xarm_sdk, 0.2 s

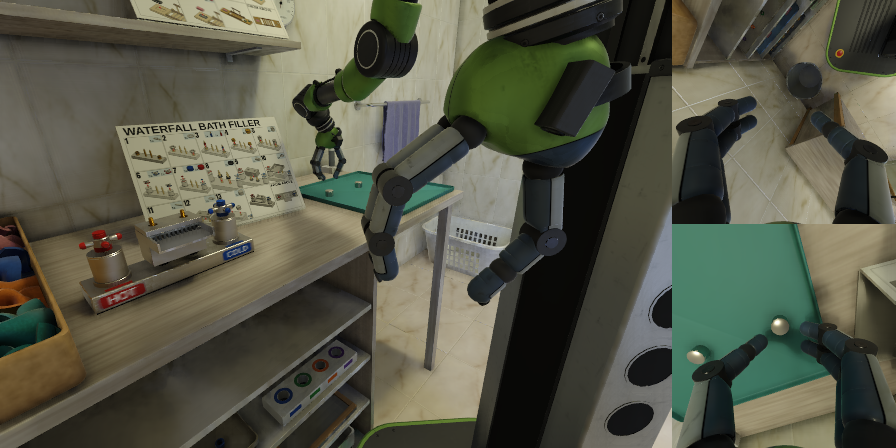R 263 -634 80, 4 4 -100, 89 46 6, 36, tips 0 -27 146, 12 25 146, -12 26 147. L 209 220 202, 38 0 -93, -93 0 -38, 60, tips 0 39 145, 12 -38 146, -12 -38 146. Base. Camera 286 413 314, -4 -93 -36, -100 5 -2
right.set_servo_cartesian([262.7, -634.2, 80.0, 176.7, -0.8, 117.6])
right.set_gripper_position(240)
right.move_thumb(0.0, -27.0, 145.6)
right.move_index(11.5, 25.5, 146.4)
right.move_middle(-11.5, 25.8, 146.9)
left.set_servo_cartesian([208.7, 219.7, 202.2, -157.9, -0.2, -90.2])
left.set_gripper_position(402)
left.move_thumb(0.0, 38.9, 145.2)
left.move_index(11.5, -37.8, 146.5)
left.move_middle(-11.5, -37.8, 146.5)
base.move(0.0, 0.0, 0.0)

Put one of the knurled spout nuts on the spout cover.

right.set_servo_cartesian([260.1, -640.3, 66.1, 177.3, -0.1, 119.8])
right.move_thumb(0.0, -27.3, 145.6)
right.move_index(11.5, 25.7, 146.4)
right.move_middle(-11.5, 25.9, 146.8)
left.set_servo_cartesian([209.2, 219.6, 202.1, -157.9, -0.1, -90.2])
left.set_gripper_position(408)
left.move_thumb(0.0, 39.3, 145.1)
left.move_index(11.5, -38.6, 146.5)
left.move_middle(-11.5, -38.6, 146.5)
